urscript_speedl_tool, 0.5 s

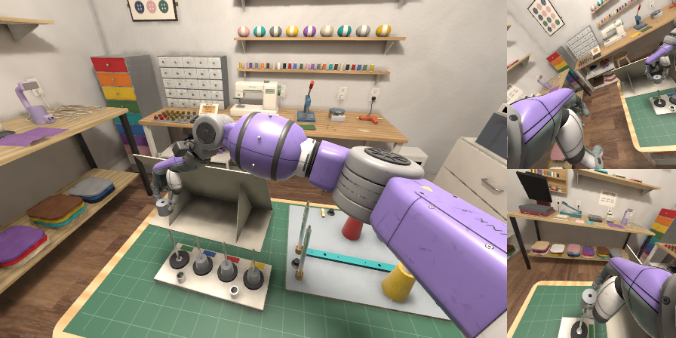R -211 328 361, -21 92 -33, -84 0 54, 13, tips 15 28 124, 15 67 125, 7 45 63, -10 43 56. L -472 120 141, 0 100 0, 20 0 -98, 40, tips 15 -9 116, 15 -84 116, 7 -43 74, -10 -40 66. Base. Camera 561, 0 54 84, 100 0 0

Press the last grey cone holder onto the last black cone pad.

speedl(in_tool([-0.029, 0.002, 0.087, 0.04, 0.00, -0.09]), a=5) # right
rq_move(255) # right
set_thumb([0.000, 0.000, 0.000]) # right
set_index([0.000, 0.000, 0.000]) # right
set_middle([0.000, 0.000, 0.000]) # right
set_ring([0.000, 0.000, 0.000]) # right
speedl(in_tool([0.000, 0.000, 0.000, 0.00, 0.00, 0.00]), a=5) # left
rq_move(151) # left
set_thumb([0.000, 0.000, 0.000]) # left
set_index([0.000, 0.000, 0.000]) # left
set_middle([0.000, 0.000, 0.000]) # left
set_ring([0.000, 0.000, 0.000]) # left
set_base([0.000, 0.000, 0.000])
